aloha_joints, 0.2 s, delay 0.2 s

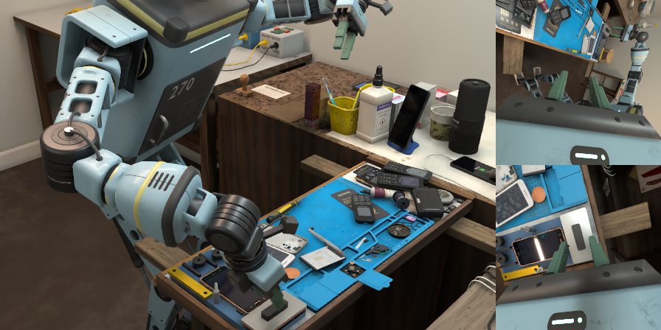R joints 97 62 -78 73 -75 72 -66, 564 -425 836, 11 39 -91, 95 -32 -2, 39. L joints 93 72 -42 122 122 -75 -135, 412 225 1089, 9 -72 -69, -14 -70 70, 41. Torso joints 401. Base. Camera 945 -1145 1535, -45 76 -47, 86 51 0
[1.618, 1.251, -0.735, 2.125, 2.123, -1.317, -2.356, 0.37, 1.697, 1.086, -1.369, 1.279, -1.303, 1.249, -1.150, 0.35, 0.401, 0.000, 0.000, 0.000]

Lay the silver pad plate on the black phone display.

[1.618, 1.251, -0.735, 2.125, 2.123, -1.317, -2.356, 0.37, 1.696, 1.070, -1.361, 1.246, -1.293, 1.272, -1.231, 0.35, 0.401, 0.000, 0.000, 0.000]
